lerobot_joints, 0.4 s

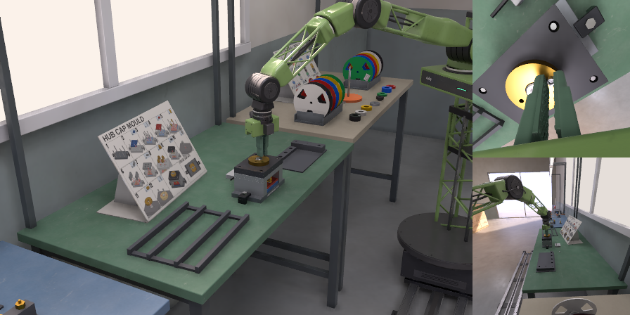R joints -13 70 54 0 56 88, 1102 245 114, 0 0 -100, -96 -27 0, 9. Torso joints 816. Base. Camera 1748 1817 788, -31 -88 -37, -94 34 -2
{"j1.pos": -13.3, "j2.pos": 69.5, "j3.pos": 54.3, "j4.pos": -0.3, "j5.pos": 56.2, "j6.pos": 87.7, "grip.pos": 8, "t1.pos": 815.6, "forward.pos": 0.0, "left.pos": 0.0, "turn_left.pos": 0.0}

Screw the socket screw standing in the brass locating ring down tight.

{"j1.pos": -13.2, "j2.pos": 69.4, "j3.pos": 54.7, "j4.pos": 0.1, "j5.pos": 55.7, "j6.pos": 125.2, "grip.pos": 0, "t1.pos": 815.7, "forward.pos": -0.1, "left.pos": 0.0, "turn_left.pos": 0.0}
